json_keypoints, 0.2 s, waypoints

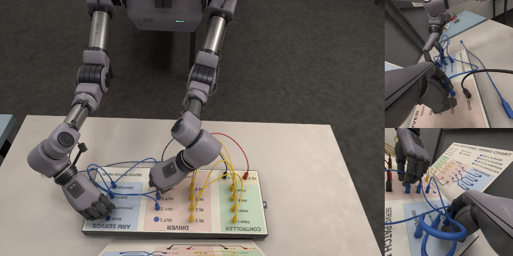R 725 -136 58, -1 34 -94, 74 63 22, 20, tips 15 31 124, 22 66 125, 5 65 124, -12 65 122, -32 65 109. L 654 30 78, -10 -6 -99, -35 94 -2, 14, tips 15 -29 125, 22 -64 125, 5 -53 120, -11 -40 66, -27 -38 59. Base. Camera 1026 94 839, -61 3 -79, -1 100 4
{"right": {"points": [726.0, -176.8, 170.6, 710.6, -148.5, 53.3, 740.0, -123.5, 62.2], "thumb": [15.3, 30.9, 123.5], "index": [22.2, 66.4, 125.2], "middle": [5.0, 64.7, 124.4], "ring": [-12.4, 65.0, 121.8], "little": [-31.8, 64.6, 109.1]}, "left": {"points": [665.9, 37.4, 197.5, 647.8, 46.5, 78.0, 660.0, 14.3, 78.7], "thumb": [14.9, -29.3, 124.6], "index": [22.0, -64.5, 125.1], "middle": [5.0, -53.1, 120.1], "ring": [-11.3, -40.1, 65.7], "little": [-27.1, -38.0, 59.0]}, "base": [0.0, 0.0, 0.000]}

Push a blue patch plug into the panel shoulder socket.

{"right": {"points": [722.9, -176.3, 167.2, 705.6, -149.9, 49.2, 739.5, -120.9, 59.6], "thumb": [14.9, 27.8, 123.8], "index": [22.0, 64.0, 124.8], "middle": [5.0, 69.9, 125.2], "ring": [-12.8, 65.3, 121.9], "little": [-32.2, 66.0, 109.1]}, "left": {"points": [666.0, 33.7, 188.7, 643.0, 50.1, 69.4, 660.8, 3.6, 70.0], "thumb": [14.8, -28.4, 124.9], "index": [22.4, -68.1, 126.0], "middle": [5.0, -81.1, 128.1], "ring": [-11.6, -39.8, 65.0], "little": [-26.7, -37.9, 58.5]}, "base": [0.1, -0.2, -0.001]}
